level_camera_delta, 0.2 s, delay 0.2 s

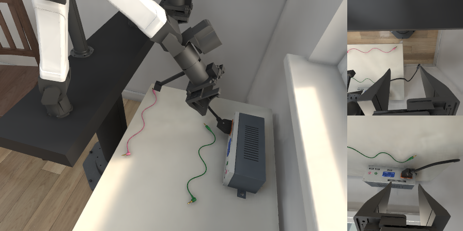R 118 466 475, 62 77 -17, 27 -1 96, 68. L -23 352 731, -1 100 -1, 18 1 98, 75. Camera 1343, 4 74 67, 100 -5 0

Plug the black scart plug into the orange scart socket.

done
